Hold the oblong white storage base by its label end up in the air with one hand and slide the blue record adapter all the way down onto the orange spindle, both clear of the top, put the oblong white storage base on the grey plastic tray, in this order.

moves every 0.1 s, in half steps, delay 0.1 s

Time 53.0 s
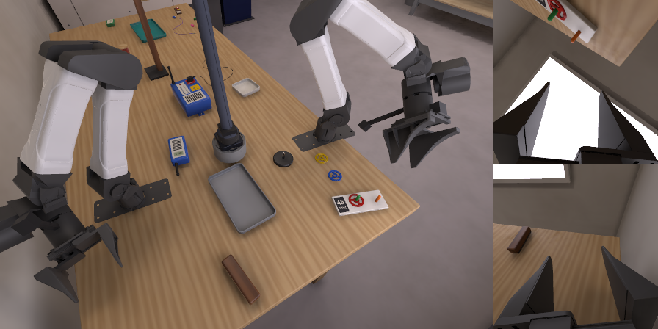C552 R432611274564538433432487428075 L592613338493539408587548513075

hold
R510500496496488510500
R526498490490472528500
R546496485481450546500
R562496481469430564500
R576500481457416573500
R586512485451408575500
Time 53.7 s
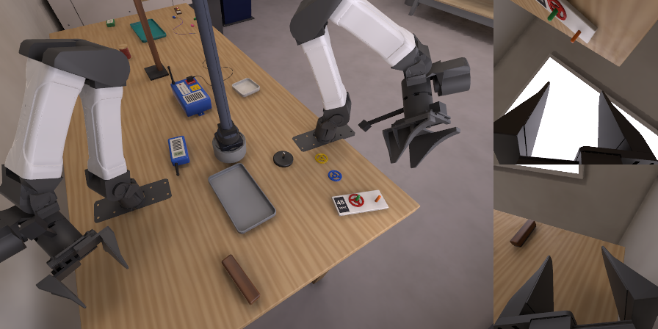C552 R439610273571543443450474418075 L592613338493539408587548513075

R594522491445404575500
R594530495439402571500
R596534499435400567500
R598536503431398563500
R602534507427396559500
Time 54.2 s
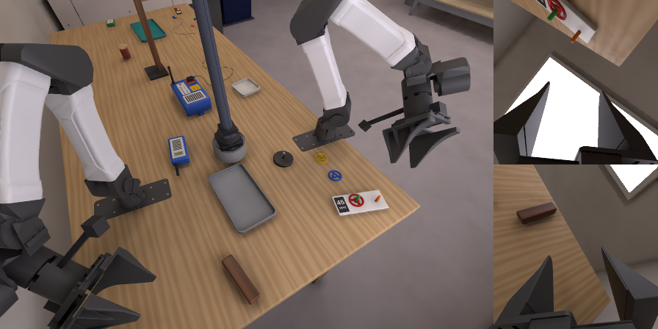C552 R458610271577558471517439422075 L592613338493539408587548514075

R604534509425394553500
R608534515423394549500
R610534519423392543500
R614536527422392539500
R620536535422392535500
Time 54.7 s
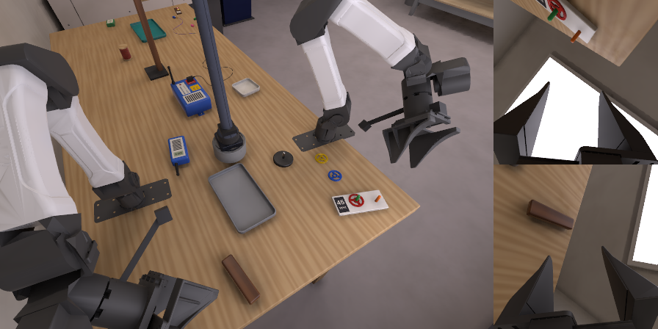C552 R482613273571570492568429482075 L592613338493539408587548514075

R621538543420390531500
R623536551420390529500
R623534563420390523500
R621528573420392519500
R617524585422396515500
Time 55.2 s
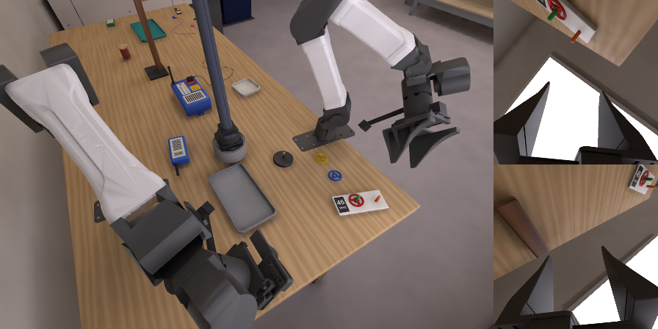C552 R509617284563577503562447558075 L592613338493539408587548513075

R617522591424398511500
R615520597426404507500
R613520603430408505500
R611520603438420499500
R617520595448436493500
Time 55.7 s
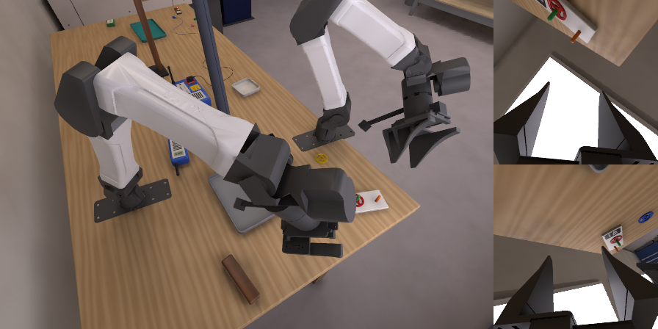C552 R533619306559581508512482598075 L592613338493539408587548514075

R611524579466456490500
R603532561486478490500
R586534539498494490500
R566532521504504492500
R546524511
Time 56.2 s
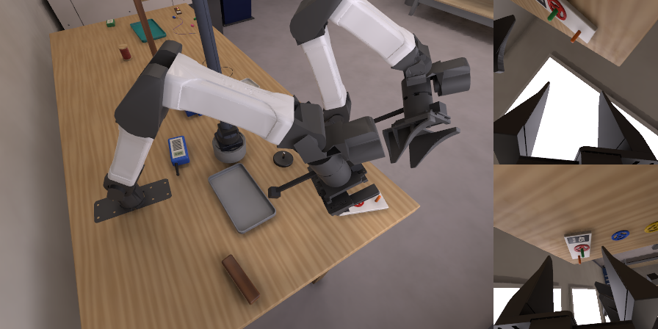C552 R551623324559580511482500598075 L592613338493539408587548514075

R532514506504506496500
hold
R522500500
hold
hold
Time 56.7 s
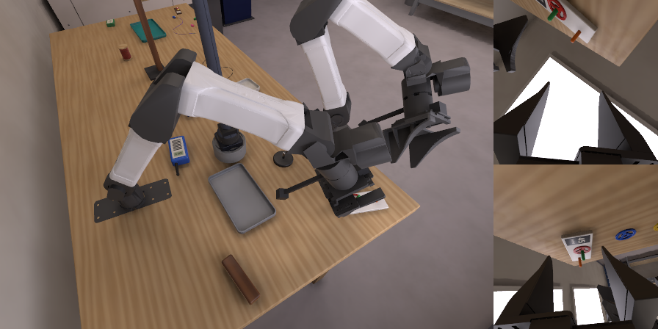C552 R555626325560579511484498599075 L592613338493539408587548514075

R514510502
R516526506500506498500
R520542512500508496500
R526556514500510494500
R526566518502510494500
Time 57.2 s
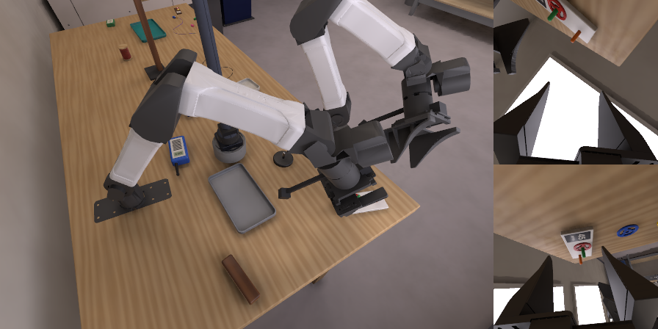C552 R557626326563577510485499599075 L592613338493539408587548513075

R520570514
R516564508502508498500
R514552504500506498500
R510544502
R506542504
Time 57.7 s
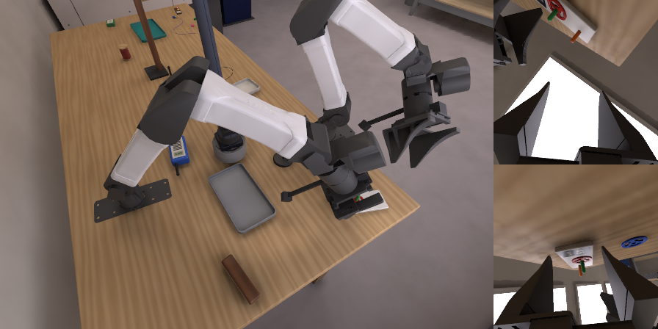C552 R560634327564576509488498599075 L592613338493539408587548514075

R502542506
R500540506
hold
hold
R498532504500502504460
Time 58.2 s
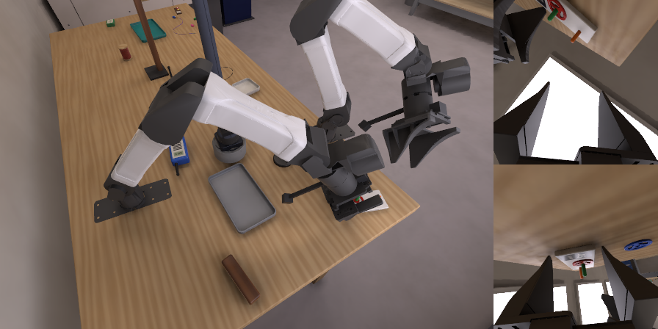C552 R561635327566575509489499599075 L592613338493539408587548514075

R498532504500502504460
R498532504500502504460
R496532502500502504460
R496532502500502504490
R496532502500502504490
R496532502500502504490
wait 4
R496478494500500500500
R494428488498502496500 L498502500502502498493
R484394482498508494500 L490510502508518486500
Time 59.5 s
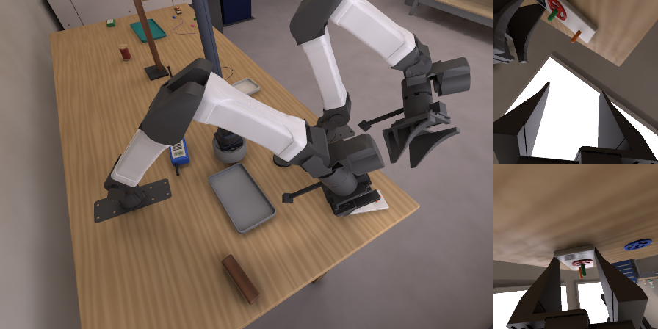C552 R561635327566575509489498599053 L592613338493539408587548513075

R470368480500514494500 L478522506518536470494
R458368476500526490500 L462532512527562454500
R450384471500536486500 L450536517531584440493
R438418469502544490500 L442536529529602436500
R422458467504548498500 L434536539527614436500
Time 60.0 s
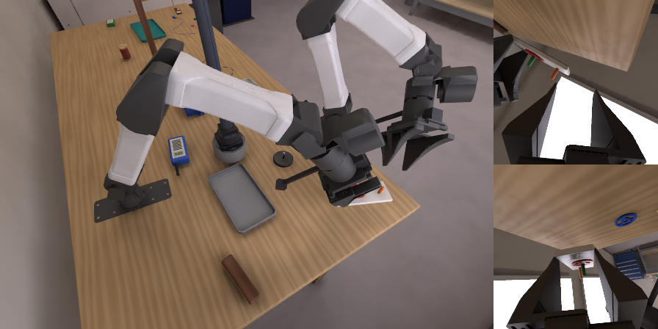C552 R555619325568573503497498600053 L587616337478550416595531493055

R418480465504550502500 L425532547523622438500
R416482465504550504500 L417530551517622442500
R422472465502550500500 L413540555515608450500
R430460467500546496500 L417552555514588458500
R442460469500542494500 L431554549510564464500
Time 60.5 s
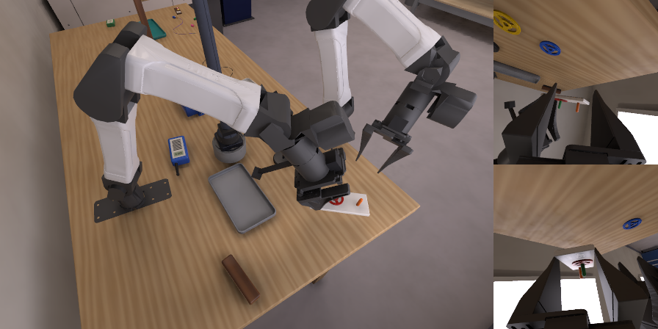C552 R539618321563576488522497598053 L572622342450569448576506435055

R454468473500534496500 L447554545510544472500
R468478478 L476538530
R478488484500518498500
hold
hold
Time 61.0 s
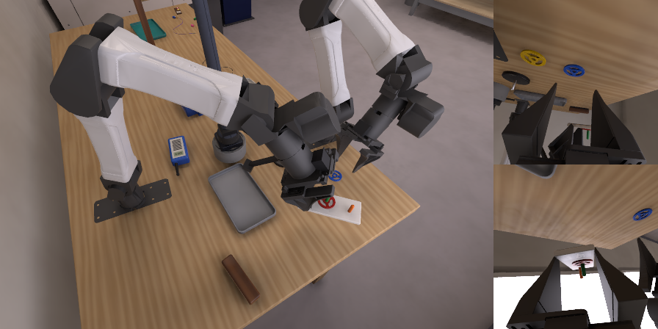C552 R534614319562576479536496593053 L563628348448577463558501419055

L504508502
L502508504502502496500
hold
hold
L486514498498498504497
L474522492496496510493
